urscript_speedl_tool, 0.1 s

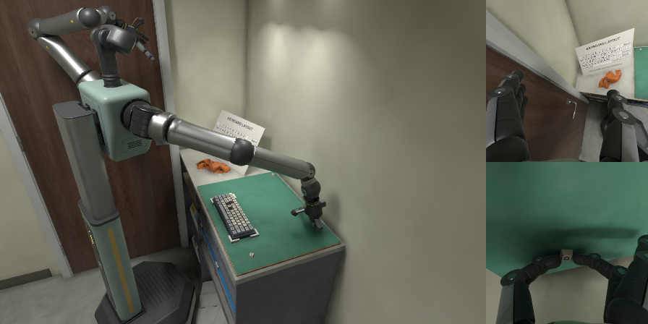R 339 854 976, 24 96 17, -27 -11 96, 16, tips 0 -17 129, 23 103 129, 0 16 130, -23 103 129. L -466 197 1483, 45 64 62, 47 42 -78, 126, tips 0 76 145, 23 -74 147, 0 -74 147, -23 -74 147. Base. Camera 871, 1 48 88, 100 -2 0

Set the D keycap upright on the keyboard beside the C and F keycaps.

speedl(in_tool([0.000, 0.000, 0.000, 0.00, 0.00, 0.00]), a=5) # right
rq_move(236) # right
set_thumb([0.000, 0.009, 0.000]) # right
set_index([0.000, 0.000, 0.000]) # right
set_middle([0.000, -0.015, 0.000]) # right
set_ring([0.000, 0.000, 0.000]) # right
speedl(in_tool([0.000, 0.000, 0.000, 0.00, 0.00, 0.00]), a=5) # left
rq_move(0) # left
set_thumb([0.000, 0.000, 0.000]) # left
set_index([0.000, 0.000, 0.000]) # left
set_middle([0.000, 0.000, 0.000]) # left
set_ring([0.000, 0.000, 0.000]) # left
set_base([0.000, 0.000, 0.00])
